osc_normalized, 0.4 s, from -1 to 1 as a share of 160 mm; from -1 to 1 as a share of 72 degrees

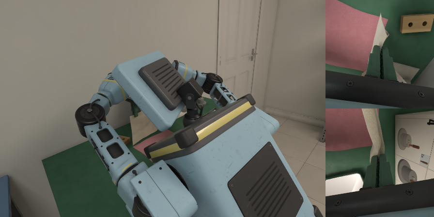R 569 -178 1008, 8 0 -100, 99 13 8, 2. L 547 10 1009, 8 2 -100, 99 12 8, 2. Base. Camera -216 423 1395, 72 -57 -40, -64 -76 -9

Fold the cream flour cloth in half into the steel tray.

[0.000, 0.000, 0.000, 0.000, 0.000, 0.000, 0.94, 0.000, 0.000, 0.000, 0.000, 0.000, 0.000, 0.94, -0.138, -0.367, -0.001]
